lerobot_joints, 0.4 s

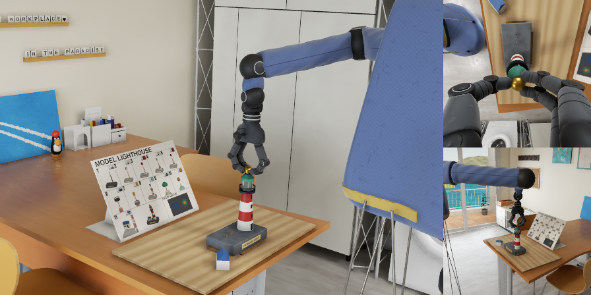R joints 88 38 -100 109 -79 -5 161, 704 -164 259, 0 1 -100, 100 -1 0, 13, tips 0 -20 159, 15 16 159, -15 15 159. Torso joints 858. Base. Camera -431 1226 834, 65 -71 -26, -73 -68 4
{"j1.pos": 88.0, "j2.pos": 37.8, "j3.pos": -100.2, "j4.pos": 108.5, "j5.pos": -79.3, "j6.pos": -5.5, "j7.pos": 160.8, "grip.pos": 9, "thumb_x.pos": 0.0, "thumb_y.pos": -19.9, "thumb_z.pos": 158.7, "index_x.pos": 15.2, "index_y.pos": 15.8, "index_z.pos": 159.3, "middle_x.pos": -15.2, "middle_y.pos": 15.4, "middle_z.pos": 158.9, "t1.pos": 858.2, "forward.pos": 0.0, "left.pos": 0.0, "turn_left.pos": 0.0}

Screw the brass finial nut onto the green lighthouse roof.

{"j1.pos": 88.0, "j2.pos": 37.9, "j3.pos": -100.2, "j4.pos": 108.4, "j5.pos": -79.3, "j6.pos": -5.3, "j7.pos": 160.6, "grip.pos": 12, "thumb_x.pos": 0.0, "thumb_y.pos": -23.4, "thumb_z.pos": 158.7, "index_x.pos": 15.2, "index_y.pos": 18.5, "index_z.pos": 159.7, "middle_x.pos": -15.2, "middle_y.pos": 18.4, "middle_z.pos": 159.2, "t1.pos": 858.3, "forward.pos": 0.0, "left.pos": 0.0, "turn_left.pos": 0.0}
